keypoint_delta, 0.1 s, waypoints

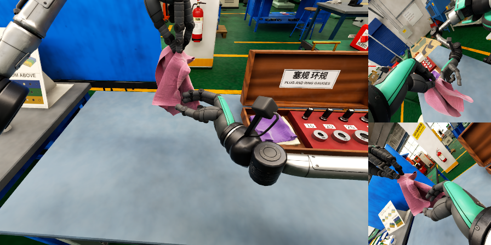R -2 242 321, -92 8 39, 40 0 92, 26, tips 15 26 124, 23 68 125, 6 67 125, -10 40 66, -22 39 59. L -13 121 361, 25 96 -8, -91 26 31, 0, tips 15 -38 125, 24 -50 126, 4 -48 126, -10 -43 56, -22 -42 51. Base. Head 4 36. Camera 444, -1 70 72, 100 1 0

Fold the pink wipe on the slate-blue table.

R500500506500500498500500498t500500500i500500500r500499499l500500500 L500500500500500501500500501t502478492i497511496m501510494r500501501l501501501 B500500500 E499499
